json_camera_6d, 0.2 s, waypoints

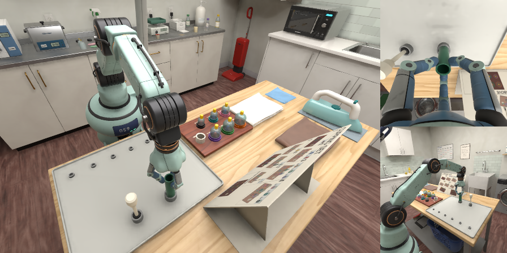R -63 160 546, -4 75 66, 99 -5 12, 24, tips 0 -20 145, 17 10 145, -18 11 146. Base. Camera 588, 4 -76 -65
{"arm": {"position": [-0.063, 0.160, 0.546], "rotation": [-0.122, -0.654, 0.746, 0.992, -0.053, 0.116], "gripper": 0.024, "thumb": [0.000, -0.020, 0.145], "index": [0.017, 0.010, 0.145], "middle": [-0.018, 0.011, 0.146]}, "base": [0.000, 0.000, 0.000]}

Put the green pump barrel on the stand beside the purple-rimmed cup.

{"arm": {"position": [-0.061, 0.142, 0.534], "rotation": [-0.122, -0.654, 0.747, 0.992, -0.054, 0.115], "gripper": 0.009, "thumb": [0.000, -0.006, 0.139], "index": [-0.002, -0.001, 0.135], "middle": [0.001, 0.000, 0.135]}, "base": [0.000, 0.000, 0.000]}
